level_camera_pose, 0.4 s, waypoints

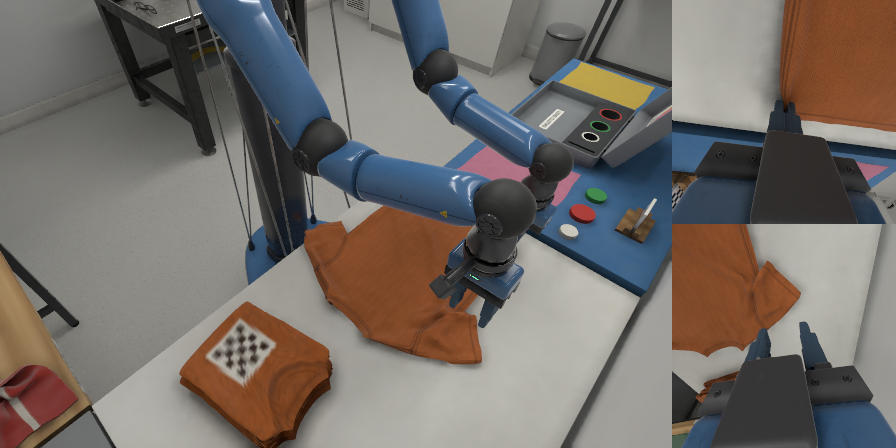R 218 584 334, 6 100 -5, 71 -8 -70, 43. L 399 713 585, 0 100 0, -71 0 70, 4. Base. Camera 738, 0 75 66, 100 0 0
R555646333506600495571492430043 L600678396500600500429500570004 B500500500

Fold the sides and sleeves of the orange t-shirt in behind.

R557645327505600495571493430043 L600678396500600500429500570006
